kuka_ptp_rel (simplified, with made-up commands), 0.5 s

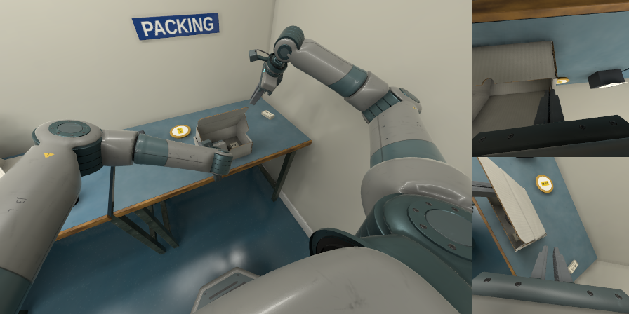R joints 77 61 -58 106 73 -86 -16, 684 -388 1062, 50 8 -86, 74 -56 37, 15. L joints 88 -5 -115 98 -155 93 122, 676 -127 909, 89 3 -45, -5 100 -4, 2. Torso joints 686. Base. Camera 127 -37 1410, 61 -29 -74, -43 -90 0

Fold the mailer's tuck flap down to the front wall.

R: PTP_REL {A1 5.24, A2 -11.72, A3 -3.92, A4 -2.27, A5 -0.87, A6 -8.43, A7 -9.35}
R: GRIP(49.8)
L: GRIP(0.0)
